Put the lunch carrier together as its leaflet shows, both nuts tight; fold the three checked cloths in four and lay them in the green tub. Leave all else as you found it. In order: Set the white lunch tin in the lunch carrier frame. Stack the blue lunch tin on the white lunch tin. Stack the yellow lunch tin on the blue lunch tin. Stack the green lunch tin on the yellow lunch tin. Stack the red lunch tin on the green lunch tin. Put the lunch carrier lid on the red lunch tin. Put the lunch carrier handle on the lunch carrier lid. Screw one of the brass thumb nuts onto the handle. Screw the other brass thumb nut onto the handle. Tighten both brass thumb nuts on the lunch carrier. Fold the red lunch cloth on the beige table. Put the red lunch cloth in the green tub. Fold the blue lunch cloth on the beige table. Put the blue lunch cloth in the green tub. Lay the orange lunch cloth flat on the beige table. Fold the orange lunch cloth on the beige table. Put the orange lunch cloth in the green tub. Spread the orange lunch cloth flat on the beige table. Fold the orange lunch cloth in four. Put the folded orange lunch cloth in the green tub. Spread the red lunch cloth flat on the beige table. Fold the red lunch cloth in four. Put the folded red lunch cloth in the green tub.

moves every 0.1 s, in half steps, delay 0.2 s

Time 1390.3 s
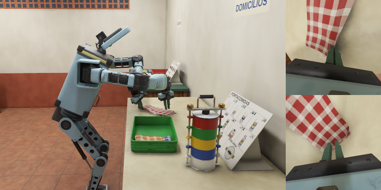C514 R545625658511599507595487529012e496559594 L492633684528591532441542431002e484544733

R519504530493524513500
R512502519495516508500
R507502511498510504500
R506500505
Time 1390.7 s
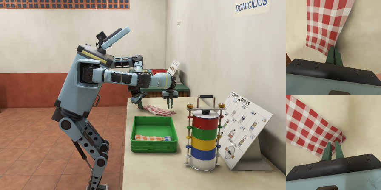C514 R550625665501600501599499510012e496560611 L492633684528591532441542431002e484544733

R502500502
hold
hold
R498514504
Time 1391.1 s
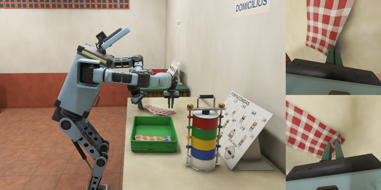C514 R550625666500600500600500507012e496561612 L492633684528591532441542431002e484544733

R495530508
R495536508
R500532504
R504524502
